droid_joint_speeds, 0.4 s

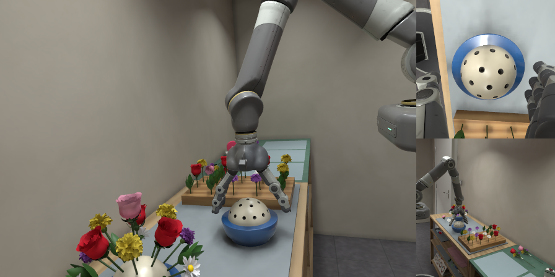R joints 7 40 21 121 -41 29 30, 500 88 106, 0 0 -100, 100 4 0, 152, tips 0 -95 174, 30 93 176, 0 93 176, -30 92 177. Torso joints 864. Base. Camera 321 837 426, 35 -92 -16, -94 -34 -9

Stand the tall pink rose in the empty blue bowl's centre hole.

[-0.15, -0.34, 0.11, 0.00, 0.12, 0.37, 0.05, 0.07, 0.000, -0.007, 0.000, 0.000, -0.033, -0.001, 0.000, -0.033, -0.001, 0.000, -0.031, -0.001, 0.000, 0.000, 0.000, 0.000]
